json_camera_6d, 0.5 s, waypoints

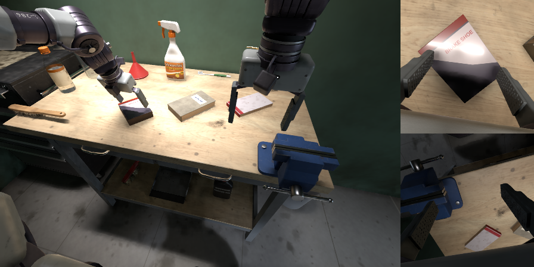R 127 -30 379, 0 71 71, -97 -16 16, 104. L -268 -128 677, 10 43 90, 95 21 -21, 104. Camera 1359, 0 -71 -71
{"right": {"position": [0.127, -0.030, 0.379], "rotation": [-0.227, 0.689, -0.688, -0.974, -0.160, 0.161], "gripper": 0.104}, "left": {"position": [-0.268, -0.128, 0.677], "rotation": [0.283, -0.877, 0.390, 0.954, 0.213, -0.212], "gripper": 0.104}}

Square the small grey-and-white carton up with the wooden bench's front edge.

{"right": {"position": [0.127, -0.030, 0.378], "rotation": [-0.227, 0.690, -0.688, -0.974, -0.161, 0.160], "gripper": 0.104}, "left": {"position": [-0.270, -0.123, 0.689], "rotation": [0.285, -0.875, 0.392, 0.954, 0.218, -0.207], "gripper": 0.104}}
